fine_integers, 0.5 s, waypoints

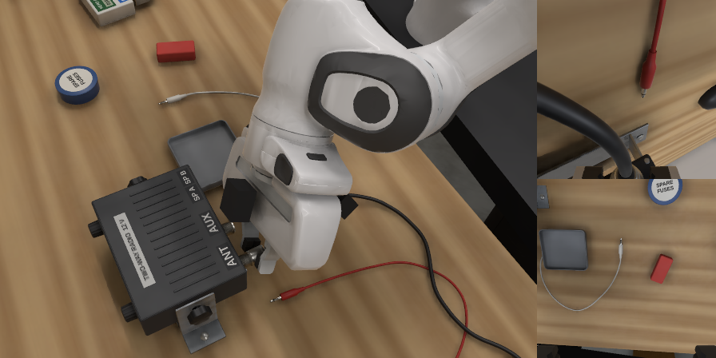R 608 -322 287, 9 9 -99, 9 -99 -9, 80. L 599 24 58, 42 43 -80, -7 90 44, 27. Camera 714 293 619, -24 -52 -82, -92 38 3
60798,-32212,28744,-30443,-1320,-1499,8000,59910,2368,5764,433,26323,6334,2715

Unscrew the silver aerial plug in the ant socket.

60786,-32200,28747,-30446,-1323,-1511,8000,59926,2188,5749,1506,25158,10709,15
